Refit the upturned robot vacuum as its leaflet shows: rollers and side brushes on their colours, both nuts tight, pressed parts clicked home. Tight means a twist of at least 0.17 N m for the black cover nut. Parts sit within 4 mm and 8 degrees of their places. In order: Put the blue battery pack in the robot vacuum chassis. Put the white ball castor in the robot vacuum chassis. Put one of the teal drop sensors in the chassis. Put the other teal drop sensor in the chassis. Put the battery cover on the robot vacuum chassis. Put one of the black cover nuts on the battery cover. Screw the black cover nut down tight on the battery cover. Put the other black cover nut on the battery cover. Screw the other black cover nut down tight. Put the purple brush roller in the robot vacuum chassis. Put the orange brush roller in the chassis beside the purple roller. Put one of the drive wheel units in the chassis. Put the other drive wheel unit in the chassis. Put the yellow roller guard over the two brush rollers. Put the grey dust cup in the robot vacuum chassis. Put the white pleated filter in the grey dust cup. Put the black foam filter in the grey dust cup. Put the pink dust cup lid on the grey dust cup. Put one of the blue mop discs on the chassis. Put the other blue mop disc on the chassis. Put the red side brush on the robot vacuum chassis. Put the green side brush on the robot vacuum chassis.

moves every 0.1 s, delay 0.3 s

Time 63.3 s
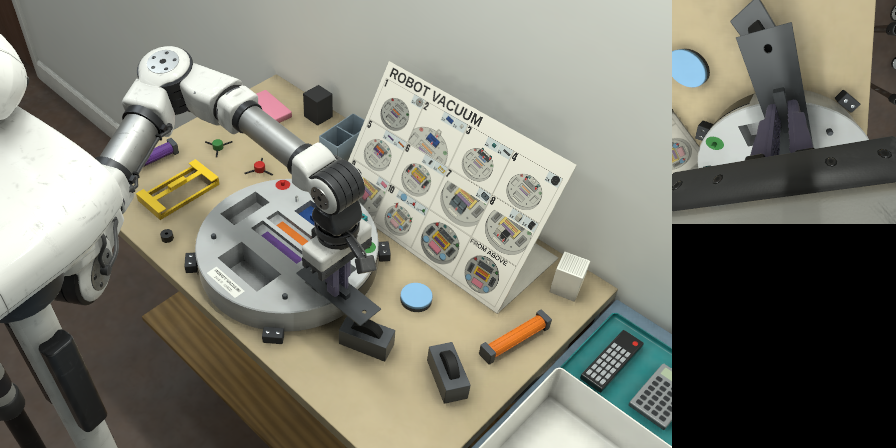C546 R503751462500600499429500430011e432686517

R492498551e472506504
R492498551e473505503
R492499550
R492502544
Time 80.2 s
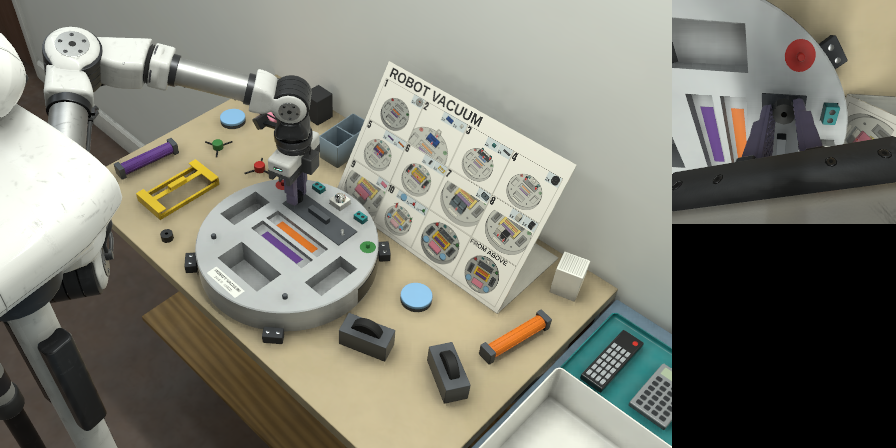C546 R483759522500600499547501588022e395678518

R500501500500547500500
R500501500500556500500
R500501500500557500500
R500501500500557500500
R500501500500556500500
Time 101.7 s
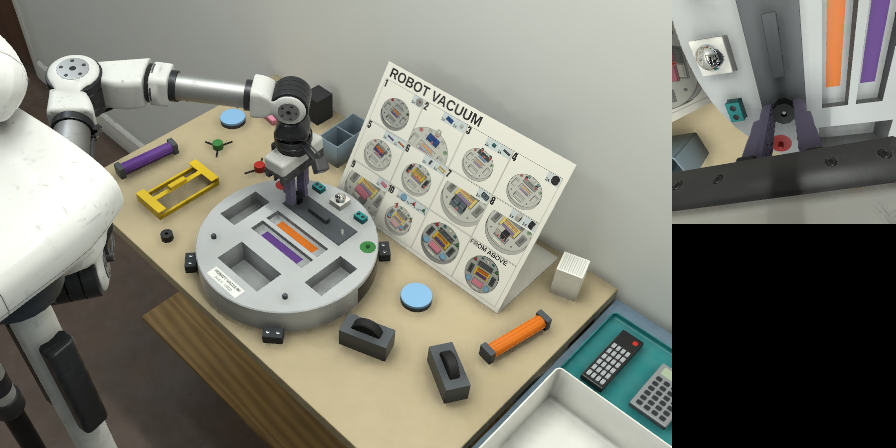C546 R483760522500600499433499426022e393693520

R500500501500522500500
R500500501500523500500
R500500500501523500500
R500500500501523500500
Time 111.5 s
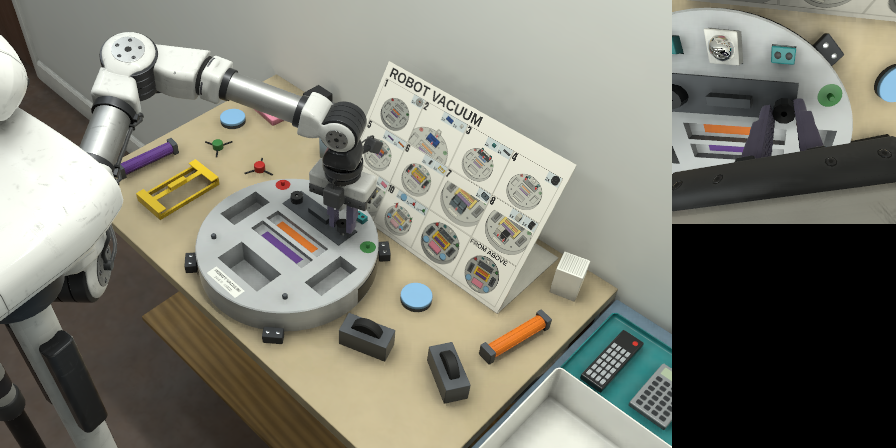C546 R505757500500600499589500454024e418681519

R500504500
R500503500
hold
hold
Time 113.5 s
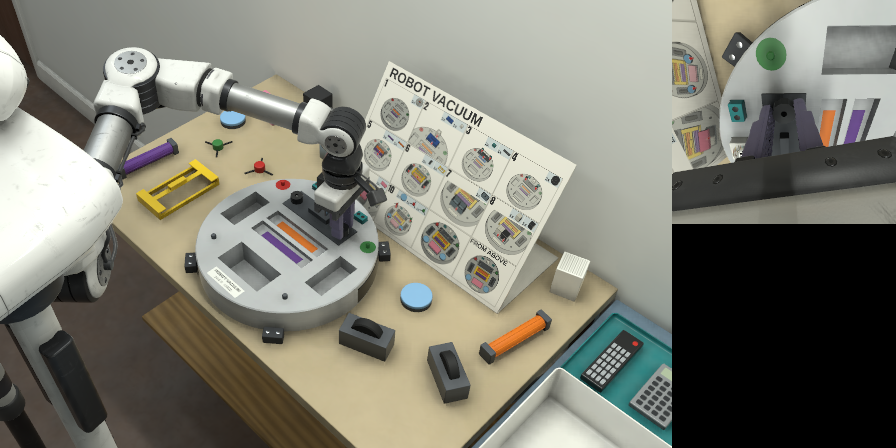C546 R505759500500600499441499419024e418690520

R500501500500556500500
R500501500500557500500
R500501500500557500500
R500501500500556500500e500510501
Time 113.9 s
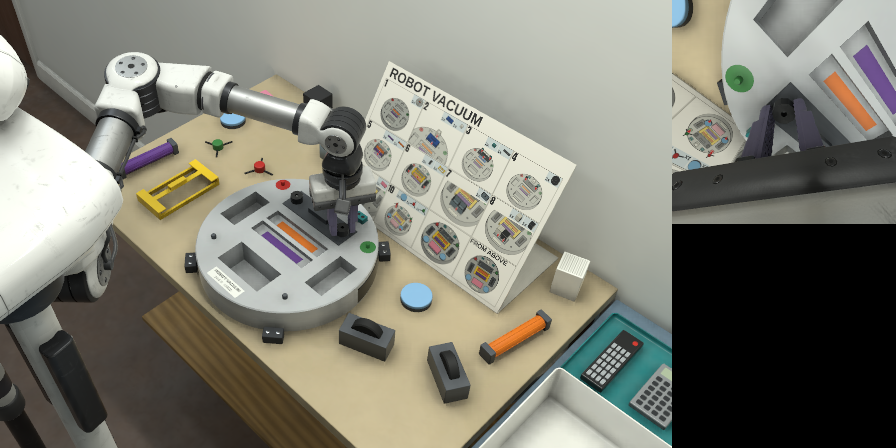C546 R505759500500600499401500487024e418692521

R500501500500556500500
R500501500500556500500
R500501500500556500500
R500501500500553500500
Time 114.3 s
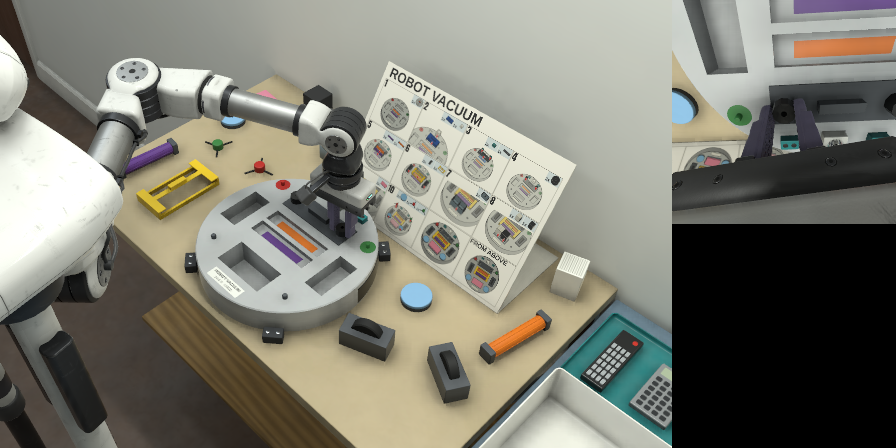C546 R505759500500600499424500565024e418695521

R500501500500533500500
R500501500500512500500
hold
hold
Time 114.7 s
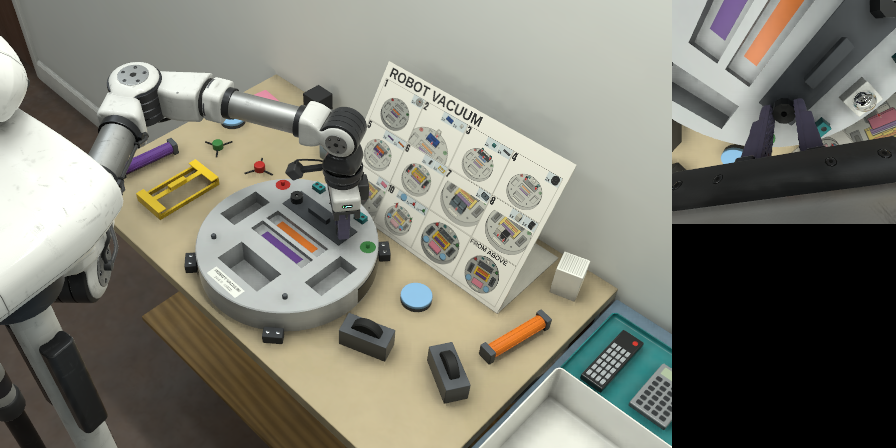C546 R505759500499600499492501600024e418697521

R500500500500499500510
R500500500500496500508
R500500500500476500500
R500500500500455500500
R500500500500445500500
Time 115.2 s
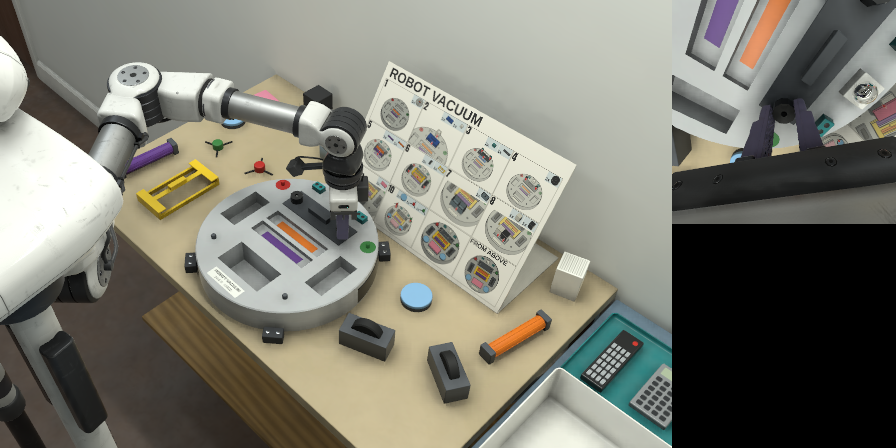C546 R505759500499600499496501600024e418697521

R500500500500444500500
R500499500500444500500
R500499500500444500500
R500500500500443500500
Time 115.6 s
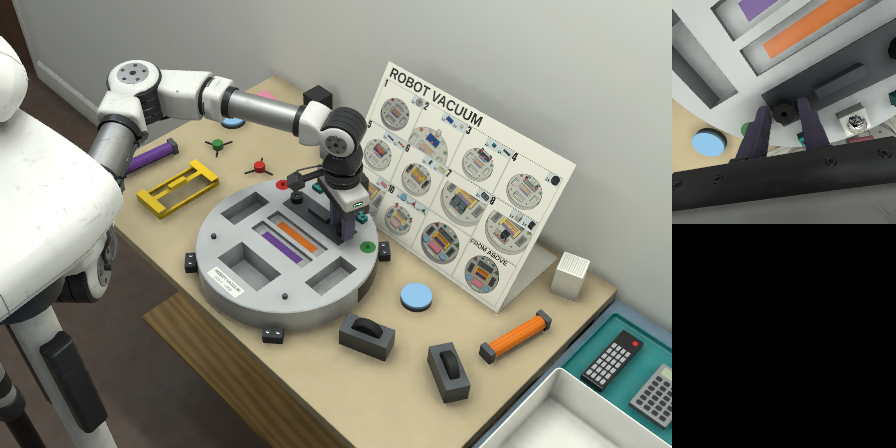C546 R505759500499600499444500583032e418696521

R500500500500443500500
R500500500500444500500e499498500
R500500500500444500500
R500500500500443500500
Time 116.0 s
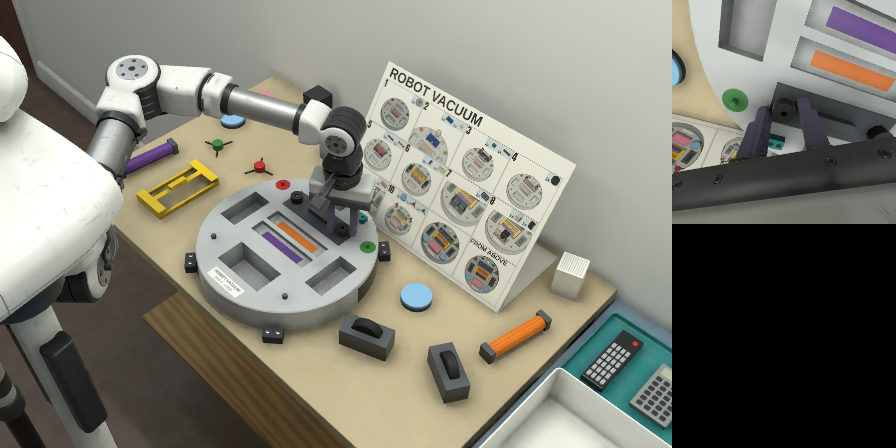C546 R505759500499600499401500514032e418693521

R500500500500443500500
R500500500500444500500
R500500500500444500500
R500500501500443500500
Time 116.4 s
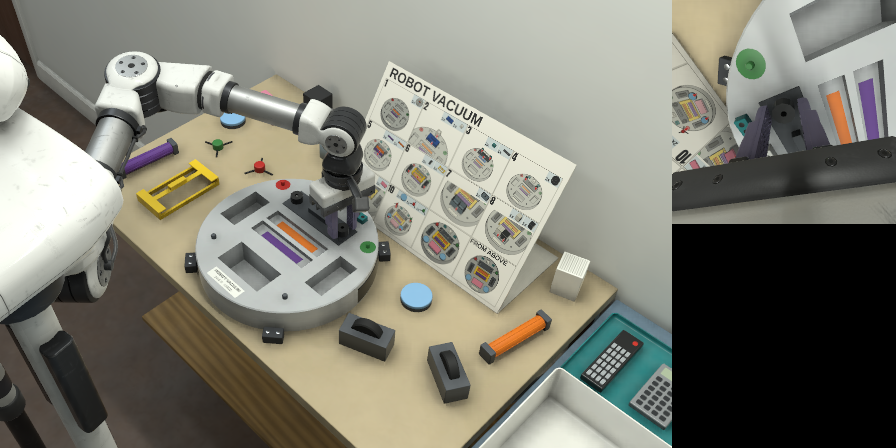C546 R505759500499600499424499435032e418691521

R500500500500443500500
R500500500500444500500
R500500500500444500500
R500500500500443500500
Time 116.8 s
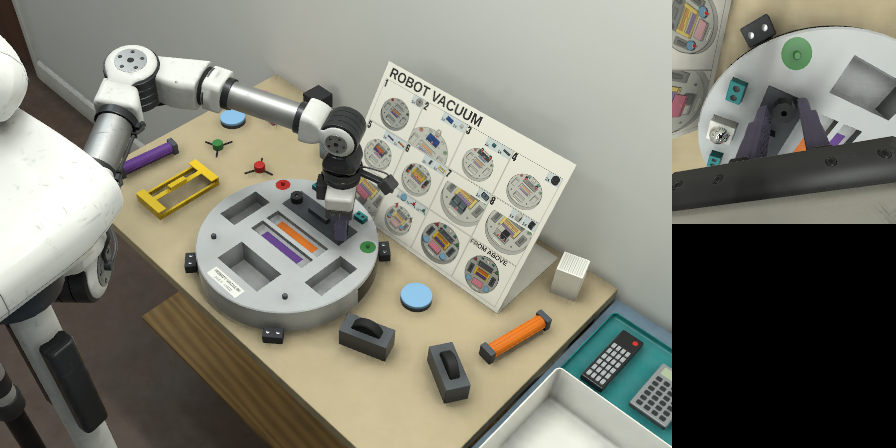C546 R505759500500600499499499400032e418688520

R500499500500443500500
R500500500500444500500
R500500500501444500500
R500500500500443500500e502491497
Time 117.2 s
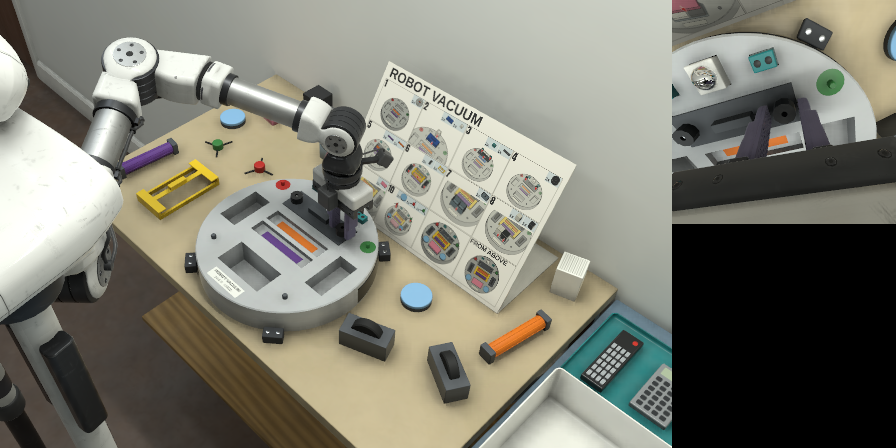C546 R505759500500600499574499433032e418683519

R500500500500443500500
R500500500500444500500
R500500500500448500480
R500500500500467500500
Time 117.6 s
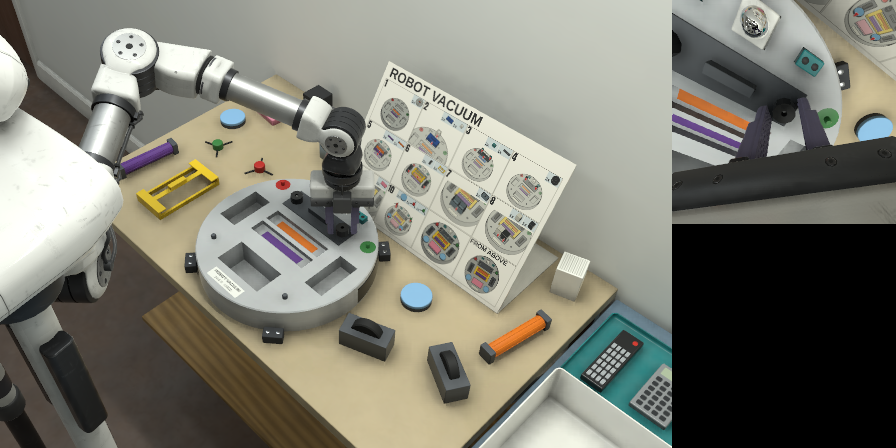C546 R505759500500600500599500511032e419679518

R501500500500488500500
R500501500
hold
hold
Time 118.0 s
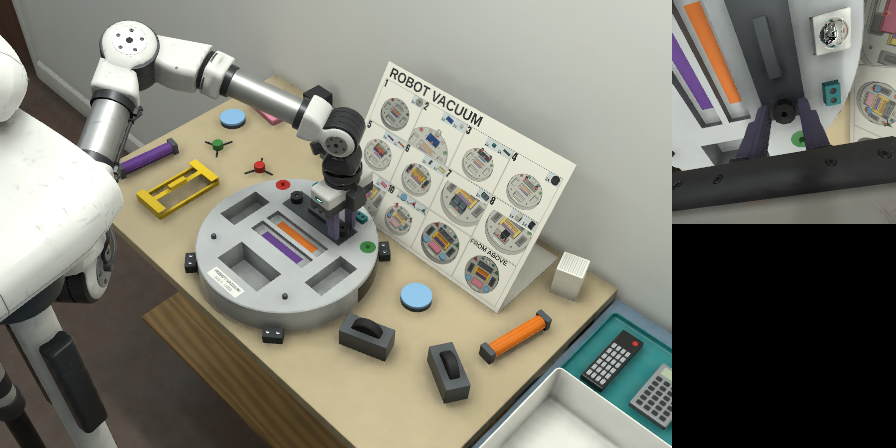C546 R505759500500600500569500572032e420674516

hold
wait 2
R500501500500523500500
R500501500500547500500
R500501501500556500500
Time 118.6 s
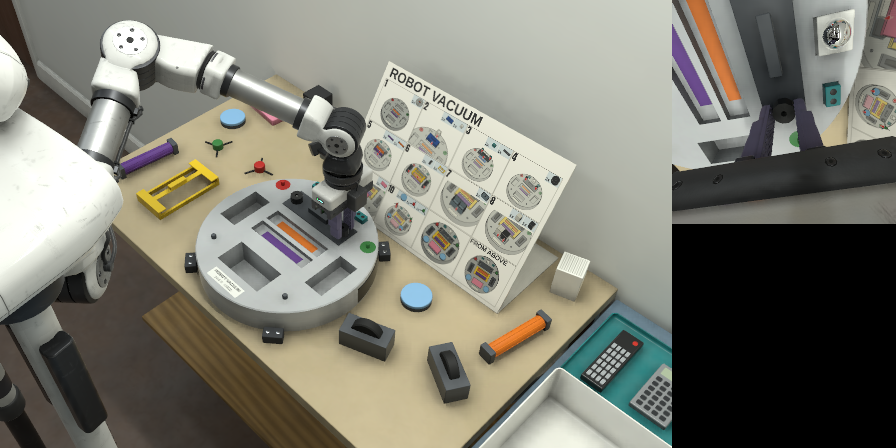C546 R505759500500600500568501573024e420674516

R500501501500556500500
R500501501500556500500
R500501500500557500500
R500501500500557500500
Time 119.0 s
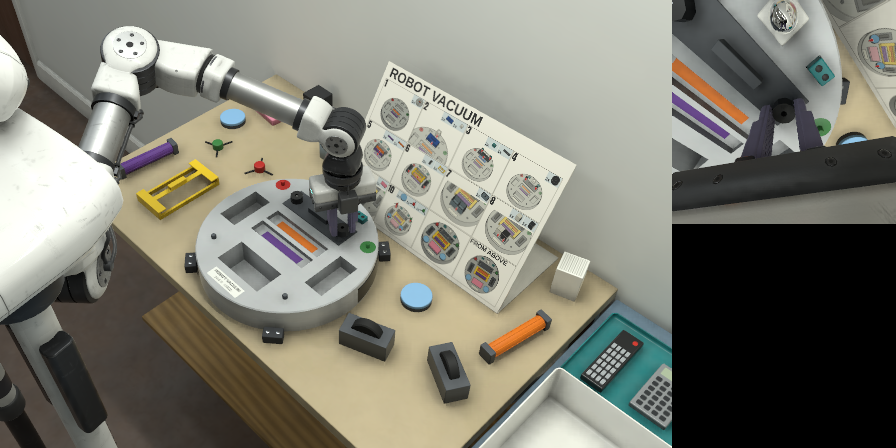C546 R505759500500600499598500517024e419678517

R500501500500557500500
R500501501500557500500
R500501501500557500500
R500501500500557500500
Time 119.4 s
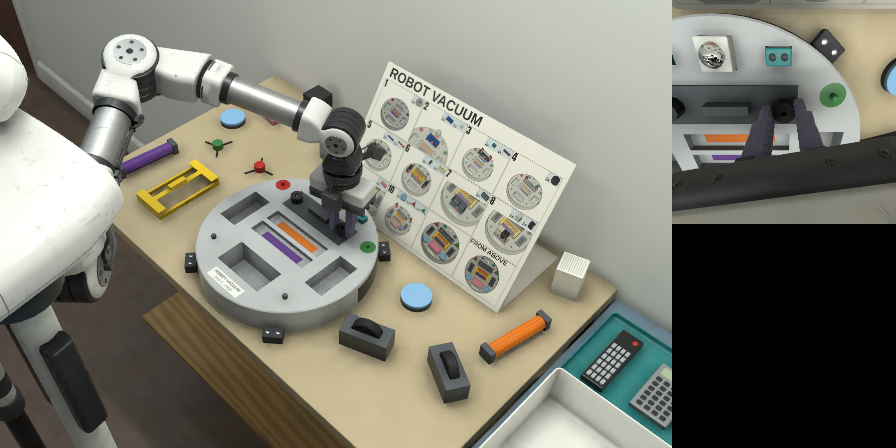C546 R505759500500600499579500438024e419682519

R500500500500556500500
R500500500500556500500
R500500500500557500500
R500500500500557500500
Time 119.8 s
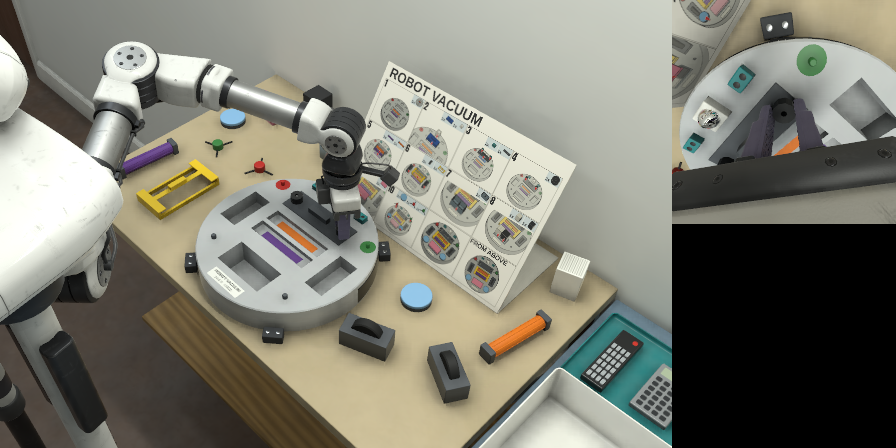C546 R505759500500600499506499400024e418686520

R500500500500556500500e499511502
R500500500500556500500
R500500500500556500500
R500500500500556500500
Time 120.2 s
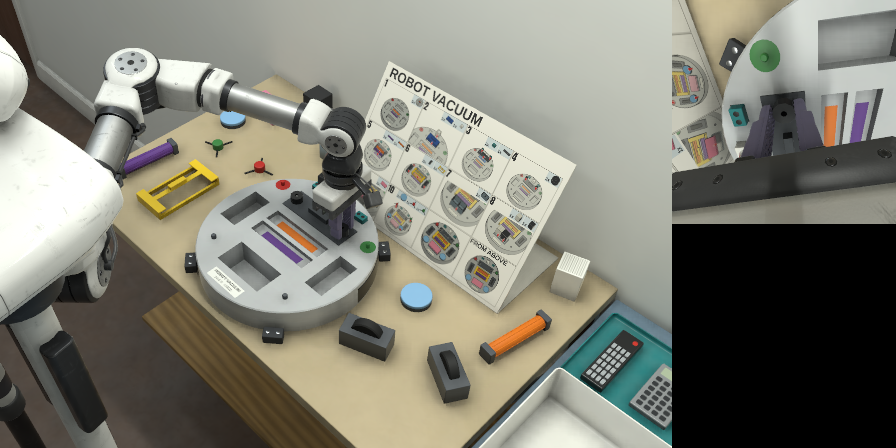C546 R505759500500600499429499429024e418690520

R500500500500556500500
R500500500500557500500
R500500500500557500500
R500500500500556500500
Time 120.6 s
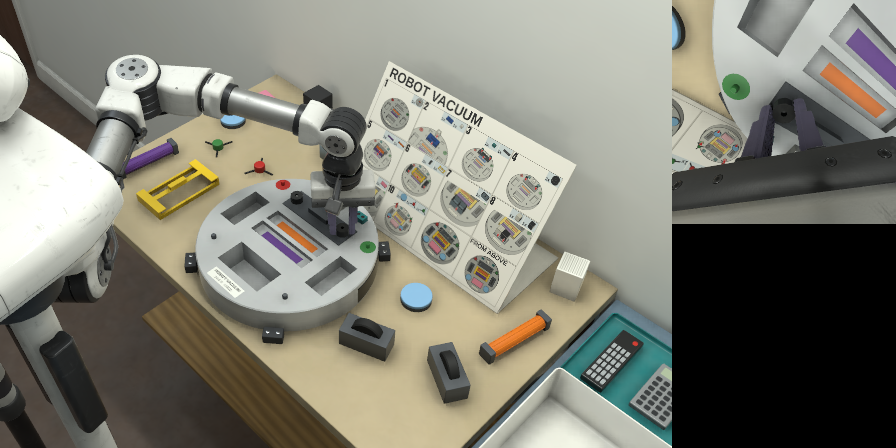C546 R505759500500600499400500505024e418693521

R499500500500556500500
R499500500500556500500
R499500500500553500500
R499500500500533500500
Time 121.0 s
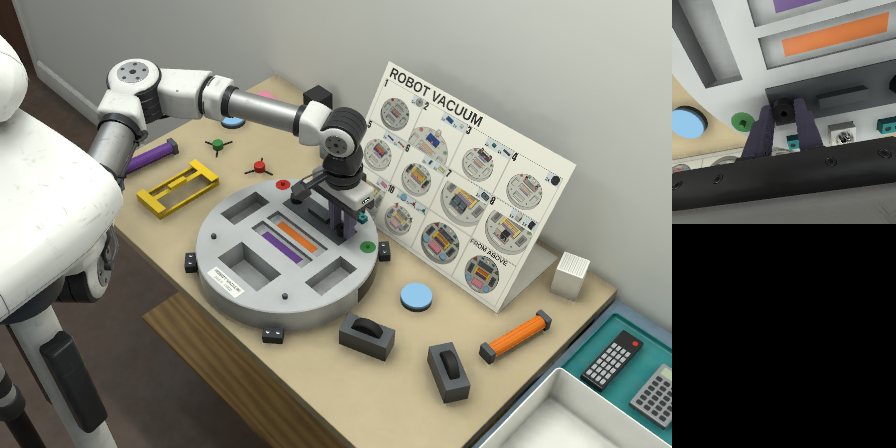C546 R505759500499600499437500578024e418695521

R499500500500512500500
hold
hold
R499499500500499501510
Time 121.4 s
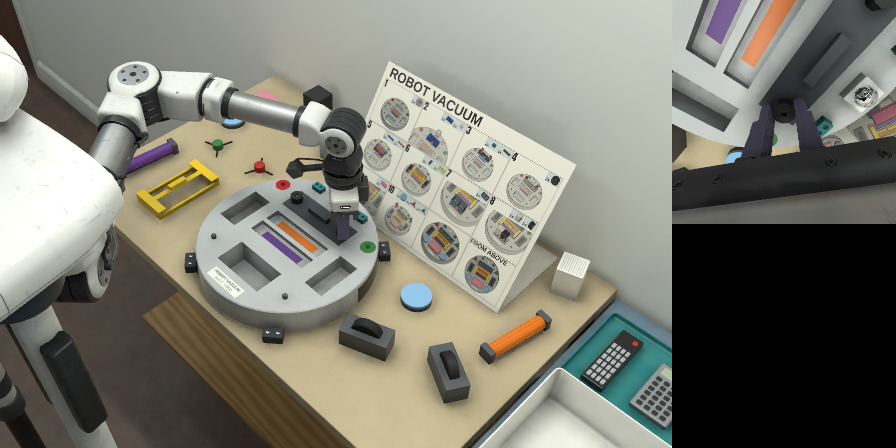C546 R505759500500600500493500600024e418697521

R499499500500495501508
R499499500500476500500
R499499500500455500500
R500500500500445500500
R501500500500444500500e500499500
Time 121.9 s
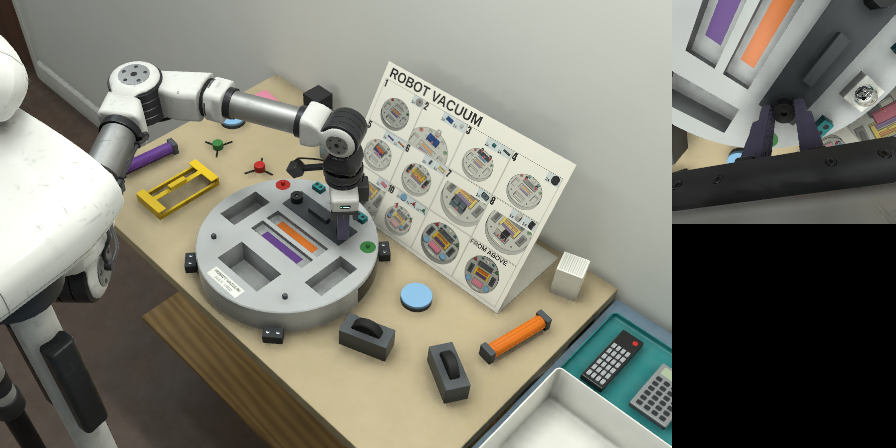C546 R505759500499600500491500600024e418697521

R501499500500444500500
R500500500500443500500
R500500500500443500500
R500500500500444500500
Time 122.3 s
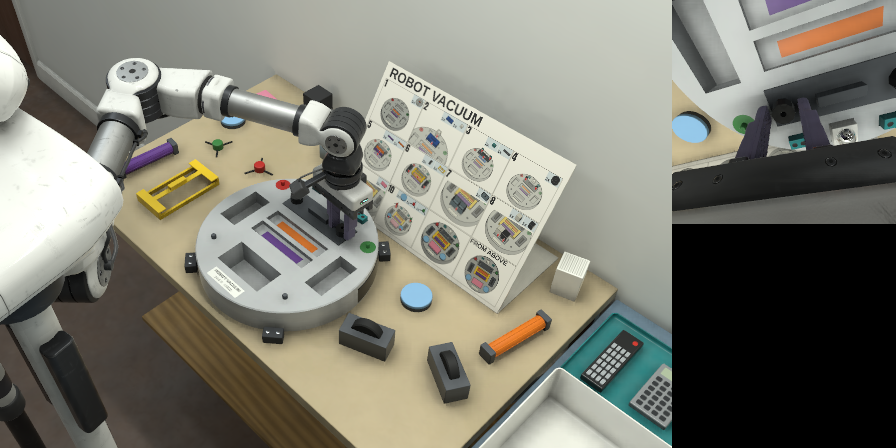C546 R505759500499600499426500568032e418695521

R500500500500444500500
R500500500500443500500
R500500500500443500500
R500500500500444500500
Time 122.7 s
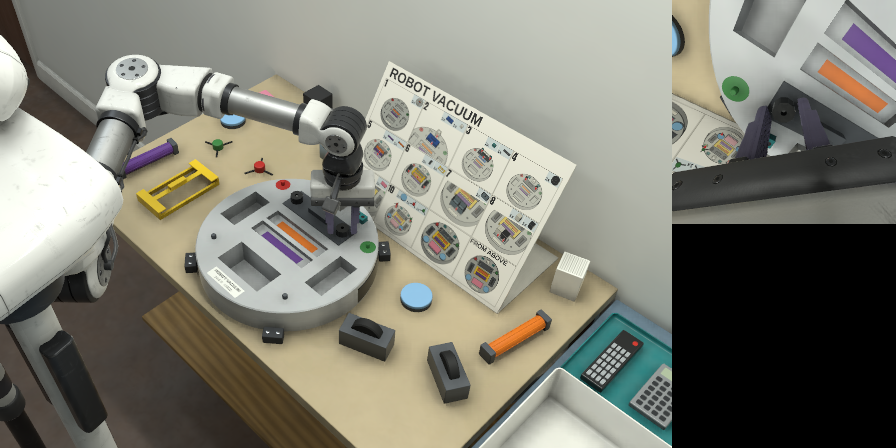C546 R505759500499600499401499490032e418693521

R500500500500444500500
R500500500500443500500
R500500500500443500500
R500500500500444500500
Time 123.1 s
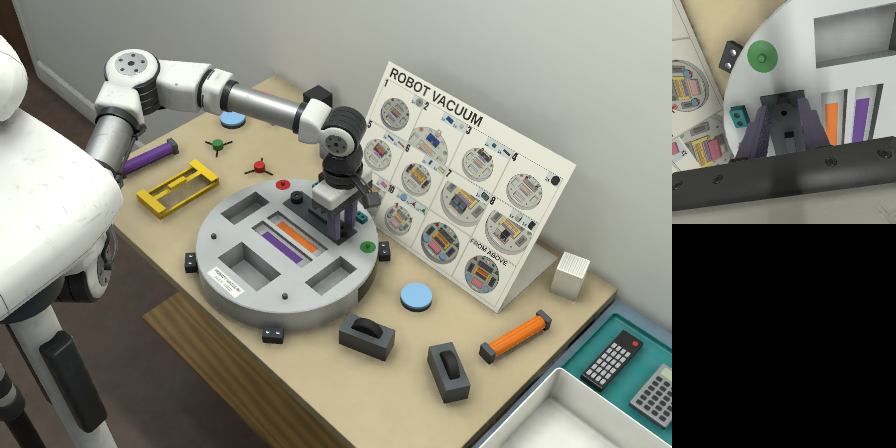C546 R505759500499600499442499419032e418690520

R500500500500444500500
R500500500500444500500e501492498
R500499500500443500500
R500499500500443500500
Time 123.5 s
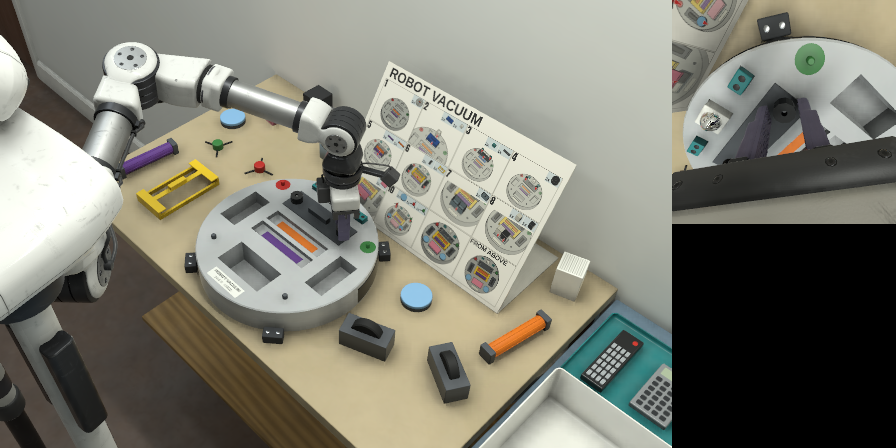C546 R505759500500600499522499402032e418686520

R500500500500444500500
R500500500501444500500
R500500500500443500500e502491497
R500500500500443500500
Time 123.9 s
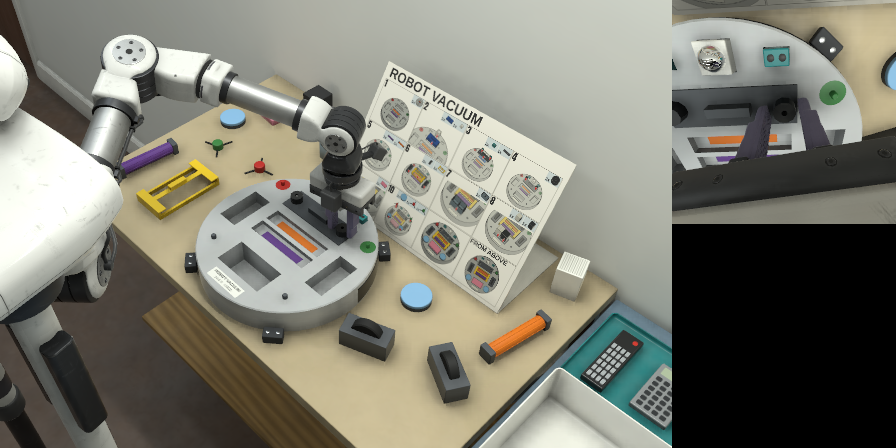C546 R505759500500600499588499452032e418682519

R500500500500444500500
R500500500500448500480
R500501500500467500500
R500501500500488500500
